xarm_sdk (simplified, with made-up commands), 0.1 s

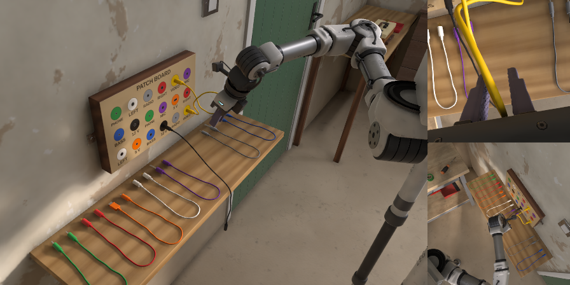R 691 -77 1040, 40 -9 -91, -22 -98 0, 24. Base. Camera 417 737 1608, 26 -75 -61, -93 -36 5
arm.set_servo_cartesian([691.2, -76.8, 1039.7, -179.8, -23.9, -12.7])
arm.set_gripper_position(183)
base.move(0.0, 0.0, 0.0)

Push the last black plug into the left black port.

arm.set_servo_cartesian([659.7, -84.2, 1032.8, -180.1, -22.5, -7.6])
